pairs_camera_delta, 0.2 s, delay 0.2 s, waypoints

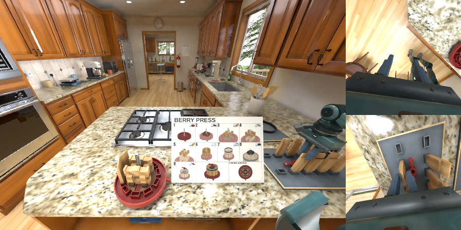R 584 176 506, 0 88 48, 0 -48 88, 19. L -512 173 215, -1 89 46, 89 -20 40, 52. Base. Camera 525, 0 -88 -48

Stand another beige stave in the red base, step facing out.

R: position x=+0 y=+0 z=+0 grip=-18 | L: position x=+0 y=+0 z=+0 | base forward=+0 left=+0 turn_left=+0.0
